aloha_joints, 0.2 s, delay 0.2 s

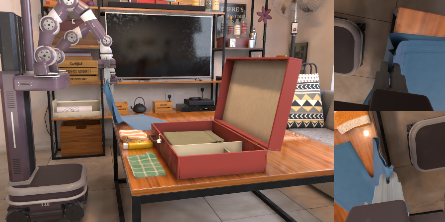R joints -4 11 15 118 0 35 94, 379 -166 297, 0 0 -100, -100 1 0, 3. L joints 7 40 5 118 0 18 83, 409 233 176, -1 0 -100, 100 0 -1, 7. Torso joints 567. Base. Camera 344 -1824 423, 22 96 -18, 97 -23 0
[0.125, 0.698, 0.085, 2.056, 0.000, 0.312, 1.442, 0.07, -0.069, 0.197, 0.255, 2.067, 0.003, 0.618, 1.643, 0.03, 0.567, 0.000, 0.000, 0.000]

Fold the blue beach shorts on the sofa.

[0.117, 0.749, 0.044, 1.938, -0.001, 0.417, 1.451, 0.06, -0.061, 0.330, 0.204, 1.877, 0.003, 0.728, 1.635, 0.00, 0.567, 0.000, 0.000, 0.000]
